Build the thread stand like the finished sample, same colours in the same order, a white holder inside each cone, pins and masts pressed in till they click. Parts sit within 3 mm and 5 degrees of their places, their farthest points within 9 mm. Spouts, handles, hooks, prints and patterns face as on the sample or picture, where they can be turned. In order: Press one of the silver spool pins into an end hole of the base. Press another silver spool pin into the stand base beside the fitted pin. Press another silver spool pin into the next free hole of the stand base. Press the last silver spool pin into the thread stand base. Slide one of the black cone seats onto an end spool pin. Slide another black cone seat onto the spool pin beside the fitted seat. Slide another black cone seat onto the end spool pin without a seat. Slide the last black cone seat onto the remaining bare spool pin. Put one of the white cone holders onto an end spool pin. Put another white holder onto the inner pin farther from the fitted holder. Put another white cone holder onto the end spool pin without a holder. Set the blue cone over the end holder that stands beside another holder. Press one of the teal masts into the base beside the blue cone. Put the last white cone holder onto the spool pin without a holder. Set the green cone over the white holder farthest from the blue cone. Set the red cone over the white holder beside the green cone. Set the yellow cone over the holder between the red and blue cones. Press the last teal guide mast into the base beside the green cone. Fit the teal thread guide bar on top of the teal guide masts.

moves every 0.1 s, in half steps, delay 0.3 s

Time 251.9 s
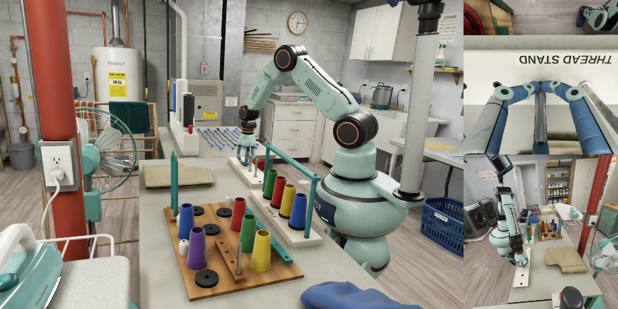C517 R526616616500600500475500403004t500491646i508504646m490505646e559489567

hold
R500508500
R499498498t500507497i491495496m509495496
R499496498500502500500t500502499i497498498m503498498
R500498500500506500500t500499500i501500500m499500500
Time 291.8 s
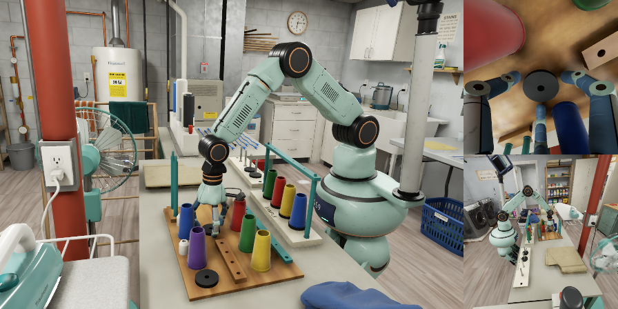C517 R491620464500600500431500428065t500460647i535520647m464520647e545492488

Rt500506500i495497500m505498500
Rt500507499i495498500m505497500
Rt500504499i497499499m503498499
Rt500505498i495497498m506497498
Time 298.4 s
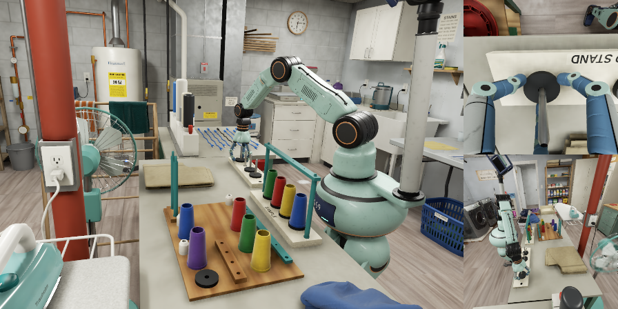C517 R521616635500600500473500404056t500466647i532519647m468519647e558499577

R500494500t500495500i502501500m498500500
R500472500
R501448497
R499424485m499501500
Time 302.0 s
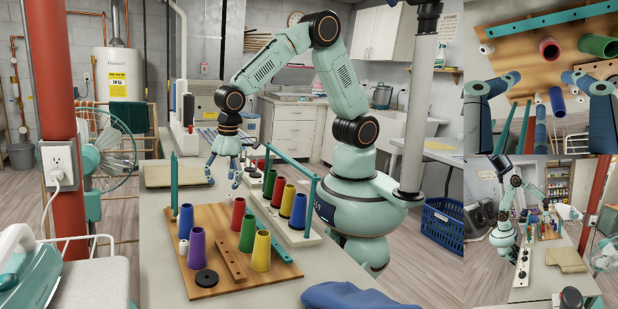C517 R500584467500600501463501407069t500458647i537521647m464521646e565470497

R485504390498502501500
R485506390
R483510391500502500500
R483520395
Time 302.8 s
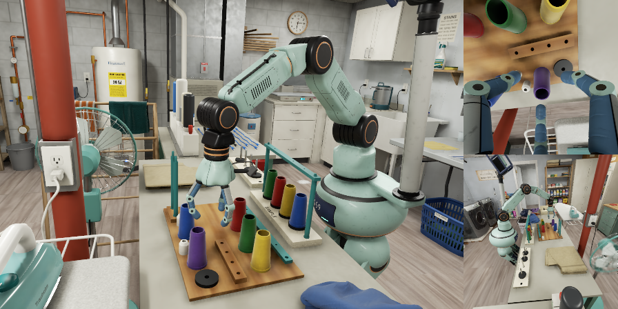C517 R494590417500600501460501408069t500458647i537521647m464521646e555492471

R494588474
R496576491
R499556498
R501532502
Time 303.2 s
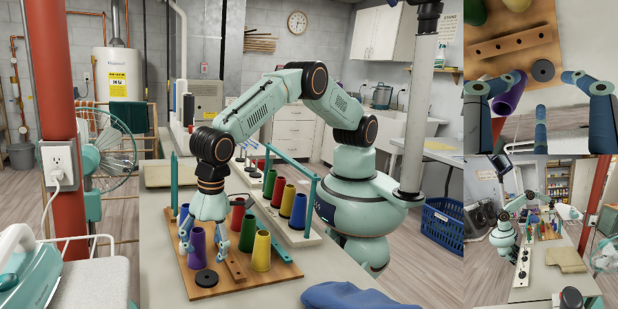C517 R493608408500600501459501409069t500458647i537521647m464521646e550508462

hold
hold
hold
R500514500
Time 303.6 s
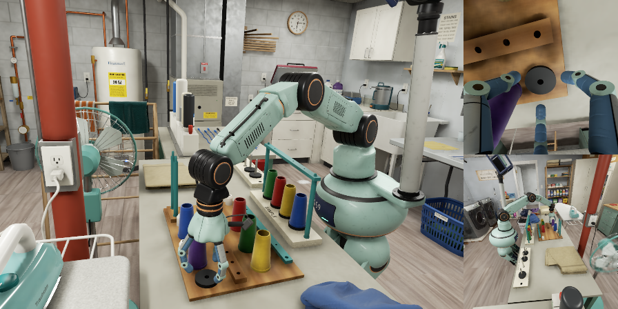C517 R493614408500600500459500409069t500458647i537521647m464521646e549512461

R498530501
R498532501
R499524498t500505500i496497500m504498500
R500514500500498500500
R500504500500494500500t500505500i496497500m504498500
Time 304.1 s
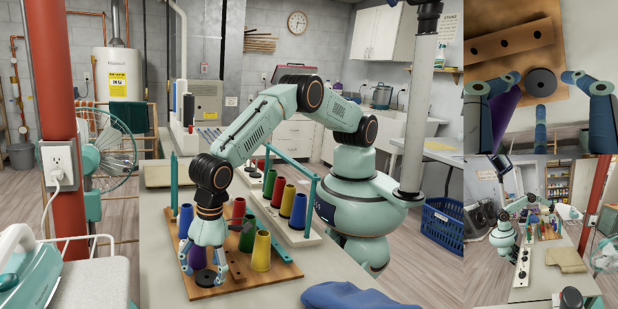C517 R492618408500600500459500409069t500458647i537521647m464521646e548514461

Rt500506500i496498500m504498500
Rt500506500i496498500m504498500
Rt500506500i496498500m504498500
Rt500506500i496498500m504498500
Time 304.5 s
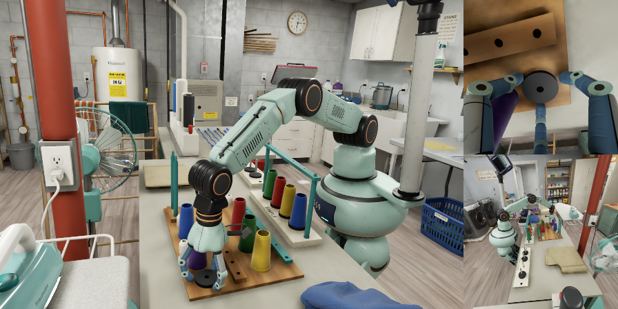C517 R492620408500600500461500408061t500463647i534520647m467519646e548515460

Rt500501500i500499500m500499500
Rt500504499i495497499m505497499
Rt500504498
Rt500505498i494496498m506496498
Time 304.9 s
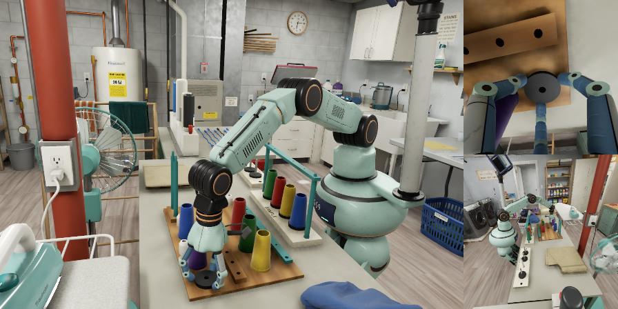C517 R492620408500600500461500408054t500468647i532518647m469518647e548515460

R501500502i494497499m505496499
R501480502
R500452500
R502424504
R502406508
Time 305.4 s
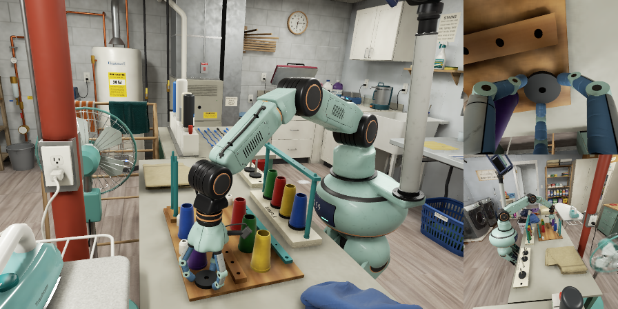C517 R492618408500600500461500408053t500469647i531518646m469518647e548514461

R504400522
R506404541
R511416561500498500500
R514428575m506497499
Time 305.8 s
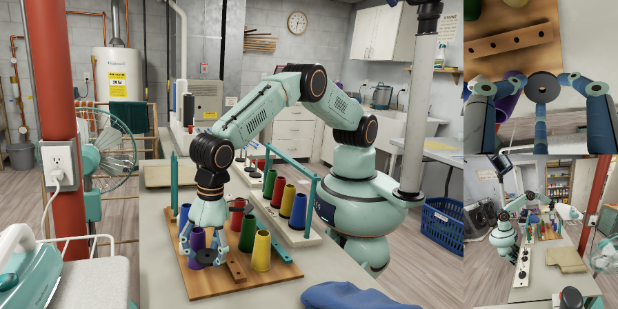C517 R493599410500600500461500408053t500469647i531519647m469518647e552502465

R516444585501498497500
R515458592
R517468601502498499500
R519476604
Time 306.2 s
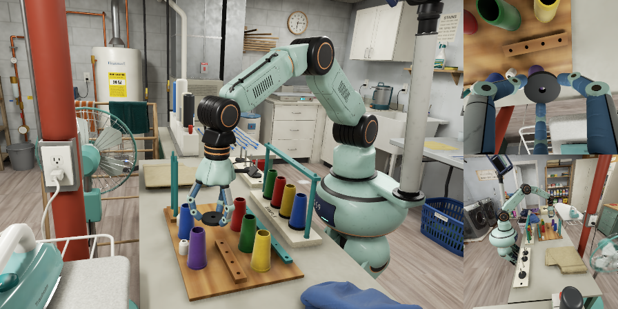C517 R495583426500600500463499407053t500469646i531519647m469518647e557485477

R518482602500498500500
R518488602
R518494602502498499500
R519498604
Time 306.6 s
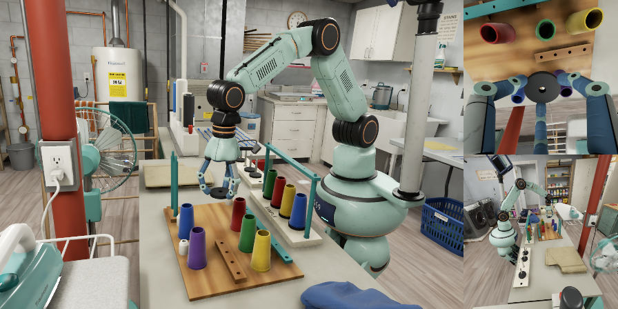C517 R499577449499600499464499407053t500469646i531519647m469518647e564473490

R518502602502498499500
R519502604
R518502602502498499500
R519502604502496499500
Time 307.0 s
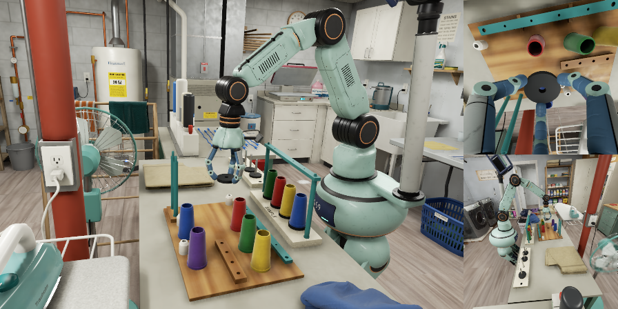C517 R503576475499600499466499406053t500469646i531519647m469518647e570466501

R518502602
R519502604
R519502604502498499500
R519500604
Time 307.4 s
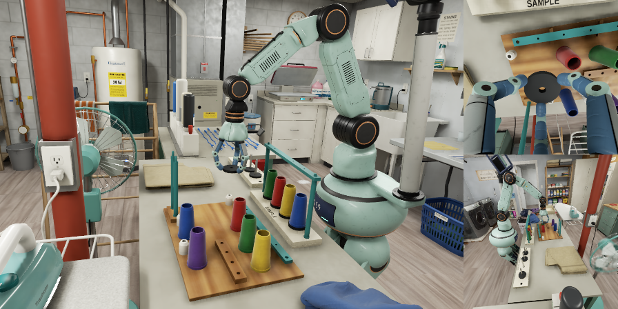C517 R506577495500600499467499406053t500469646i531519647m469518647e575462509

R518502602502498499500
R517502605
R517502605500498500500
R517502605
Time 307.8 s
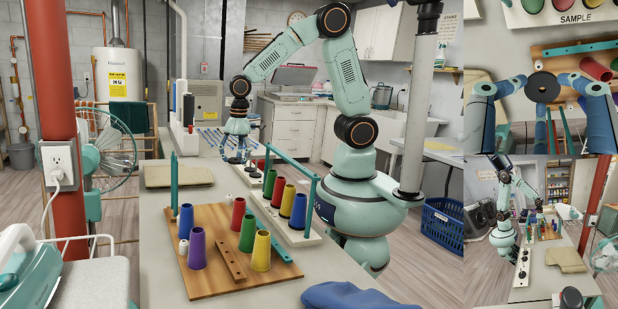C517 R510577518500600499469499405053t500469646i531519647m469518647e579460515

R517502605502498499500
R517502605
R519502604503498501500
R517502605503496501500
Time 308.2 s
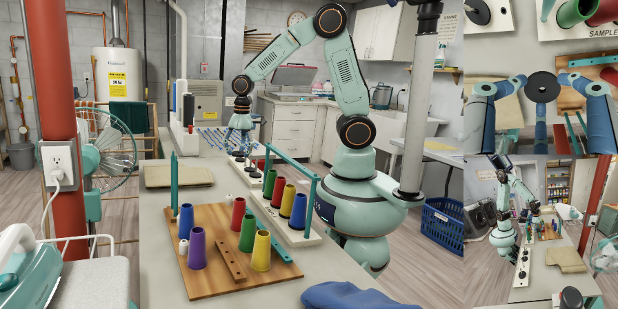C517 R514578542500600499470499405053t500469646i531519647m469518647e579460521

R516502603
R517504605502498499500
R516504603
R516506603502498499500
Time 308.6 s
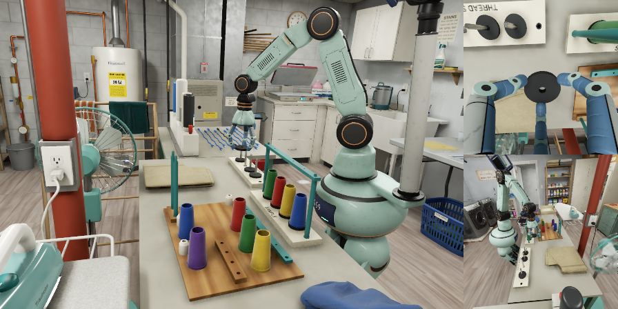C517 R518578568500600499472499404053t500469646i531519647m469518647e577462529

R516510603
R516512603502498499500
R517516605
R516520599503498501500
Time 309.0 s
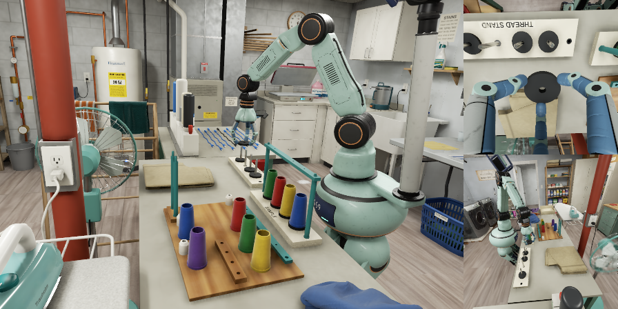C517 R521579588500600499473499404053t500469646i531518647m469518647e573465540

R514528591
R511536574500498500500
R506540546
R504538522
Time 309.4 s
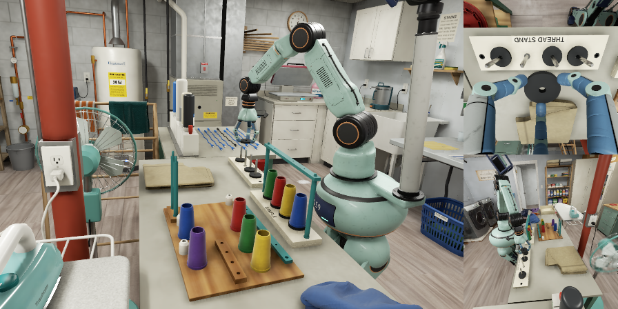C517 R525584610500600500475500403053t500469646i531519647m469518647e569472553

R501522506503500501500
hold
hold
R500500500
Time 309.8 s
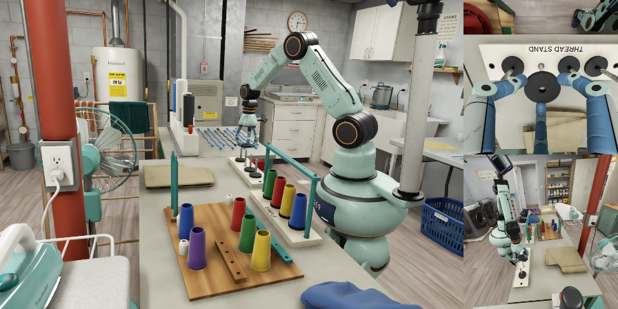C517 R526592617500600500476500403053t500469646i531519647m469518647e567477560

R500502500
R500508500
R500514500
R500516500
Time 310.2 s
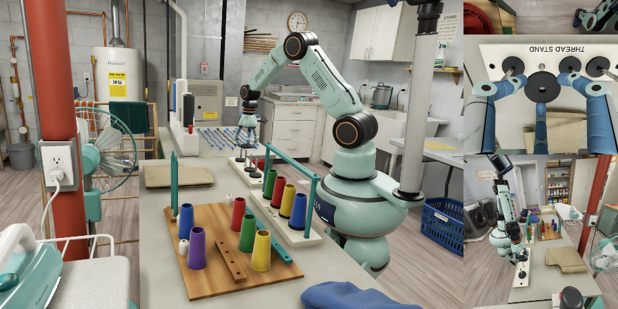C517 R526592617500600500475500403053t500469646i531519647m469518647e567477559

R500514500
R502514499
R501512497
R500506500
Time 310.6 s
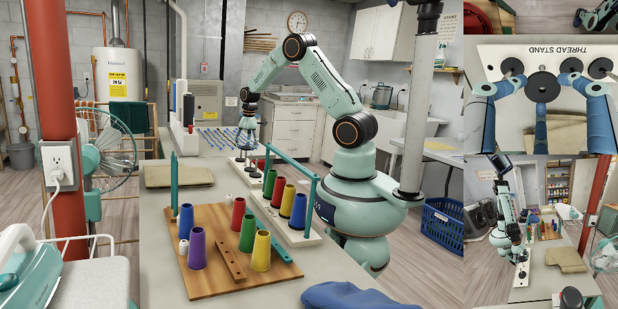C517 R526595617500600500475500403053t500469646i531519647m469518647e566478561

R500502500
hold
hold
R498526501
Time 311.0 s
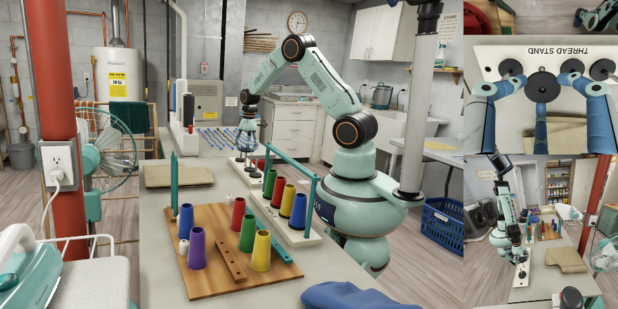C517 R526596617500600500475500403053t500469646i531519647m469518647e565479561

R498552501
R500568500
R500570500
R500558500
R501542502t500503500i496497499m505497499
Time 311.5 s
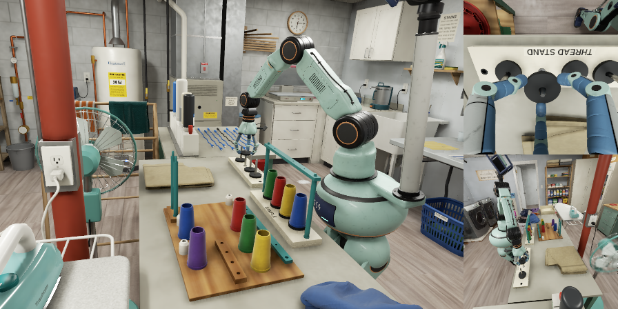C517 R526604617500600500475500403053t500469646i531519647m469518647e562484564

R501520502500502500500t500501500i499499500m502499500
R500506500500506500500t500499500i501501500m499500500
Rt500497500i503502500m497501500
Rt500496500i503502500m496502500
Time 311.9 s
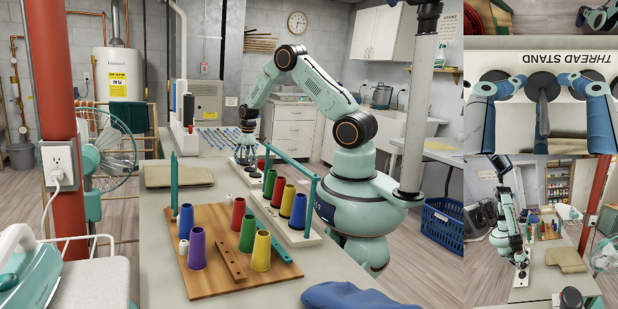C517 R526615617500600500475500403053t500469647i531519647m469518647e559489568

hold
Rt500496500i499499500m499500500
R500496500t500495500i501500500m498501500
R500476500m499500500
